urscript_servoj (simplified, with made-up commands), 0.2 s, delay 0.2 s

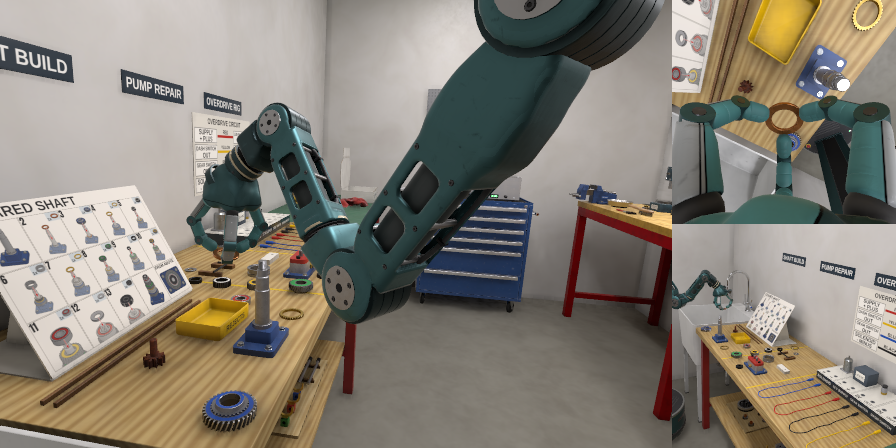R joints 6 28 113 23 -95 154, 569 0 190, 21 0 -98, -84 -50 -18, 37, tips 0 -27 136, 24 14 137, -24 14 137. Torso joints 717. Base. Camera -26 355 381, 67 -71 -19, -72 -69 4
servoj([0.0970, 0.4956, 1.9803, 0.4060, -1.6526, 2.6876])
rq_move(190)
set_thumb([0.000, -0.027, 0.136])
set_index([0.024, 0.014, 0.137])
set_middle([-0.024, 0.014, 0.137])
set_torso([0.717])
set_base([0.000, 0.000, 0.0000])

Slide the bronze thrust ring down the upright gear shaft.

servoj([0.2336, 0.7213, 1.7792, 0.4779, -1.8959, 2.6922])
rq_move(216)
set_thumb([0.000, -0.021, 0.133])
set_index([0.014, 0.010, 0.132])
set_middle([-0.014, 0.009, 0.132])
set_base([0.000, 0.000, -0.0001])
